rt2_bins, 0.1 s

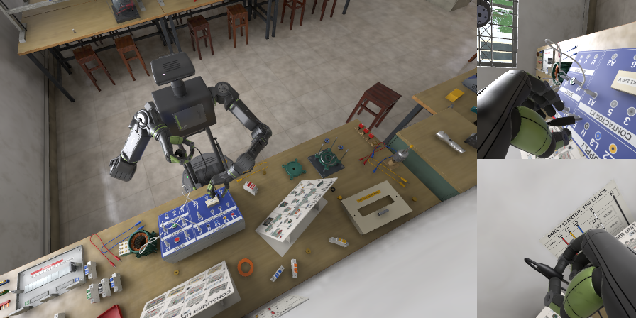R 518 -60 1403, 55 80 -24, 83 -56 0, 0, tips 18 36 106, 19 56 107, 6 45 63, -10 43 56, -22 42 51. L 539 -30 1050, 48 -40 -78, 59 81 -6, 26, tips 15 -26 124, 21 -67 125, 4 -67 125, -13 -67 121, -28 -68 109. Base. Camera 942 -69 2018, -48 18 -86, 43 90 -4

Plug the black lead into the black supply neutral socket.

0 128 128 128 128 128 128 255 128 128 128 128 128 128 128 128 128 128 128 128 128 128 128 128 128 128 128 128 128 186 128 128 128 128 128 128 128 128 128 128 128 128 128 128 128 128 128 128
